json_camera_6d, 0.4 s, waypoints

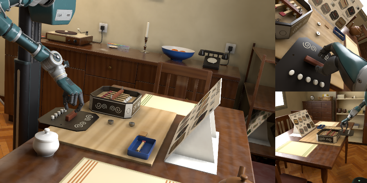R -288 72 1378, -13 95 28, 95 20 -23, 33, tips 15 23 125, 24 70 125, 7 71 125, -10 40 66, -21 39 59. Base. Camera 1321, 13 -95 -28
{"arm": {"position": [-0.288, 0.072, 1.378], "rotation": [0.273, -0.234, 0.933, 0.953, 0.197, -0.230], "gripper": 0.033, "thumb": [0.015, 0.023, 0.125], "index": [0.024, 0.070, 0.125], "middle": [0.007, 0.071, 0.125], "ring": [-0.010, 0.040, 0.066], "little": [-0.021, 0.039, 0.059]}, "base": [0.000, 0.000, 0.000]}

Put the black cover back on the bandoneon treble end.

{"arm": {"position": [-0.291, 0.091, 1.387], "rotation": [0.238, -0.236, 0.942, 0.962, 0.193, -0.195], "gripper": 0.032, "thumb": [0.015, 0.023, 0.124], "index": [0.024, 0.070, 0.125], "middle": [0.007, 0.071, 0.125], "ring": [-0.010, 0.040, 0.066], "little": [-0.021, 0.040, 0.059]}, "base": [0.000, 0.000, 0.000]}
